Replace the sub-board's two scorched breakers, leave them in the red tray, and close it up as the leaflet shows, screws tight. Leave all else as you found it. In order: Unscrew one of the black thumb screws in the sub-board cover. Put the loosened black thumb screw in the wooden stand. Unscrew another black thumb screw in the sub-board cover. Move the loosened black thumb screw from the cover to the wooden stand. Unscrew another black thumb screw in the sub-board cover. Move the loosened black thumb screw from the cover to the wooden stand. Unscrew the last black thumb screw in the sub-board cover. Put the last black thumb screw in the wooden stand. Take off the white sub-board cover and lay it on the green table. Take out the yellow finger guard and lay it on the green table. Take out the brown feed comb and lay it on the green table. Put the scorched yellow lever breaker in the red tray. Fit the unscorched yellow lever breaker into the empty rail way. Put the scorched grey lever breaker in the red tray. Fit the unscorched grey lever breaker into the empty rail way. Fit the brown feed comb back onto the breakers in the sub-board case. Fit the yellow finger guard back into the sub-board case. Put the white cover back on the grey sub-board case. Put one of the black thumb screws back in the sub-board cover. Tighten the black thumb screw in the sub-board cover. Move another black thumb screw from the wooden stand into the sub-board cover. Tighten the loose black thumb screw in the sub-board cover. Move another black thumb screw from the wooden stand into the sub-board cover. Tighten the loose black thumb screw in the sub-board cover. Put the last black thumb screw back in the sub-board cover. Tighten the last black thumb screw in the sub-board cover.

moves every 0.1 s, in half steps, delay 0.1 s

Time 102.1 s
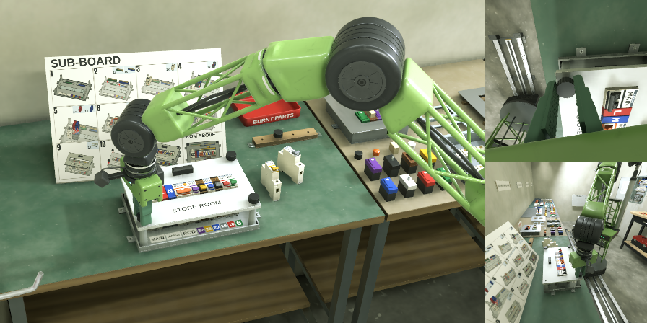C537 R460771546500600500445500583022e559653522

hold
hold
R500502500500500500500
hold
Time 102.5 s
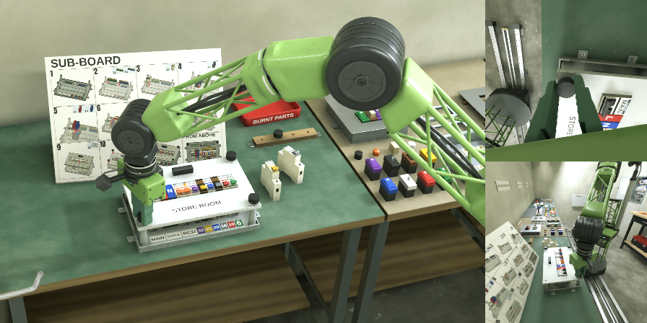C537 R461771546500600500436500577022e559653522

R500496500
R500478500500502500500
R505460507500506500500
R515440524500512500500
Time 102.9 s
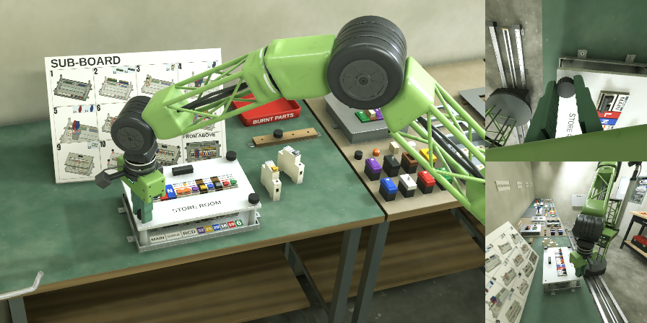C537 R461768546500600500437500578022e560652521

R529436543500518500500
R545458565500520500500
R554488580498518500500
R558500587498516500500
